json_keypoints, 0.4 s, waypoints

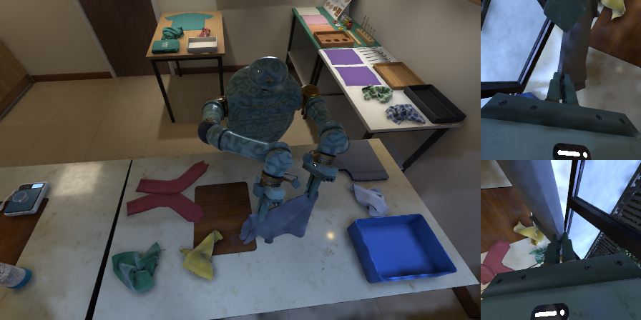R 723 -158 314, 50 -33 -80, 87 22 45, 6. L 676 30 318, 49 -33 -81, -87 -21 -44, 7. Base. Camera 994 -267 981, -60 10 -79, 18 98 -1
{"right": {"points": [663.3, -117.8, 410.0, 711.8, -160.6, 308.1, 734.7, -154.7, 319.9]}, "left": {"points": [617.0, 70.1, 415.0, 663.8, 27.2, 312.3, 687.2, 32.8, 324.1]}, "base": [0.0, 0.0, 0.000]}

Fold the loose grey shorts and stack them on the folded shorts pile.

{"right": {"points": [658.0, -111.5, 408.4, 706.8, -160.8, 309.7, 728.2, -159.2, 322.7]}, "left": {"points": [647.2, 82.8, 413.5, 694.6, 34.3, 313.7, 716.6, 35.4, 326.9]}, "base": [0.0, -0.4, 0.000]}
